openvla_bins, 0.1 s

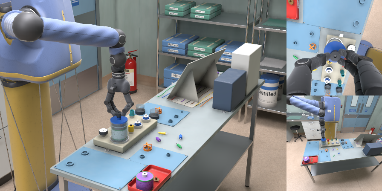R -114 77 2180, 0 92 38, -92 -15 37, 21, tips 0 -22 175, 15 21 177, -15 21 177. Base. Camera 1052, 0 -92 -38

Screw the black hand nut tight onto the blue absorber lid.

128 128 128 128 162 142 10 128 128 128 128 128 128 128 128 128 128 128 128
